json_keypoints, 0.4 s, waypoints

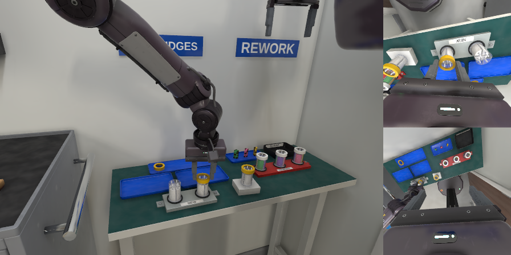R 443 30 496, 0 0 -100, 0 -100 0, 110. L 334 283 82, 20 -1 -98, 3 100 0, 42. Base. Camera -216 367 439, 94 -8 -34, -8 -100 2
{"right": {"points": [443.4, 30.1, 615.9, 443.2, 94.8, 495.7, 443.2, -35.2, 496.0]}, "left": {"points": [309.4, 284.3, 199.4, 334.7, 314.0, 81.8, 333.0, 252.4, 82.0]}, "base": [0.0, 0.0, 0.000]}

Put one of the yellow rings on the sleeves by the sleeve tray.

{"right": {"points": [443.2, 30.1, 616.1, 443.0, 94.9, 496.0, 442.9, -35.1, 496.2]}, "left": {"points": [308.4, 283.6, 195.5, 333.9, 312.5, 78.0, 332.2, 252.8, 78.1]}}
